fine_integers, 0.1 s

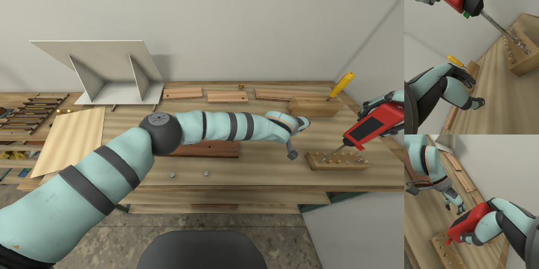R 381 -401 237, 0 4 -100, 94 34 1, 35, tips 10 16 104, 14 63 105, 2 64 105. L 484 -335 85, 30 -32 -90, -39 82 -42, 34, tips 13 -16 105, 18 -62 105, 4 -63 105. Base. Head 0 42. Camera 164 -4 480, 62 0 -79, 0 -100 0
38114,-40098,23676,-17953,-25558,-479,3514,1013,1571,10421,1355,6329,10482,232,6361,10523,48360,-33523,8498,-6787,27783,-5694,3402,1276,-1587,10473,1776,-6240,10522,357,-6257,10519,0,0,0,-14,7325

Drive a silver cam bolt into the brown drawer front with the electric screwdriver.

38047,-40109,23594,-17956,-25560,-481,2031,1471,6059,8233,1654,3409,9427,402,4239,9691,48347,-33524,8508,-6785,27780,-5696,3413,1271,-1557,10502,1772,-6234,10499,354,-6232,10513,-4,3,5,-14,7325
